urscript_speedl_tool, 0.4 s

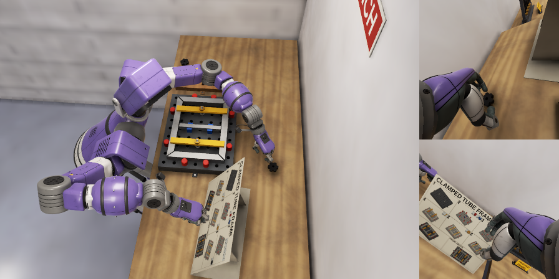R -88 1203 506, 0 100 0, 100 0 -10, 40, tips 15 19 124, 24 75 126, 7 75 126, -10 41 66. L 202 1440 898, -2 100 0, -64 -1 77, 24, tips 17 -19 107, 17 -74 107, 6 -43 74, -10 -40 66. Base. Camera 1529, -2 82 57, 100 2 0

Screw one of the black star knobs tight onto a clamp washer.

speedl(in_tool([0.000, 0.000, 0.000, 0.00, 0.00, 0.00]), a=5) # right
rq_move(148) # right
set_thumb([0.000, 0.000, 0.000]) # right
set_index([0.000, 0.000, 0.000]) # right
set_middle([0.000, 0.000, 0.000]) # right
set_ring([0.000, 0.000, 0.000]) # right
speedl(in_tool([-0.060, -0.100, 0.032, 0.00, 0.01, -0.51]), a=5) # left
rq_move(190) # left
set_thumb([0.000, 0.000, 0.000]) # left
set_index([0.000, 0.000, 0.000]) # left
set_middle([0.000, 0.000, 0.000]) # left
set_ring([0.000, 0.000, 0.000]) # left
set_base([0.000, 0.000, 0.000])
